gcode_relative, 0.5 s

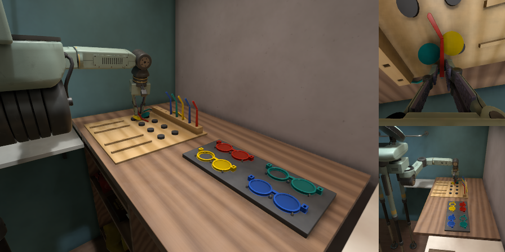R 659 431 843, 4 26 -96, -96 29 4, 17. Base. Camera 207 -403 1135, 64 67 -37, 73 -68 3

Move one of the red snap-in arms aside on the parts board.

G91 G1 X-0.3 Y0.3 Z-4.3 A0.0 B0.0 C0.0 S0.0
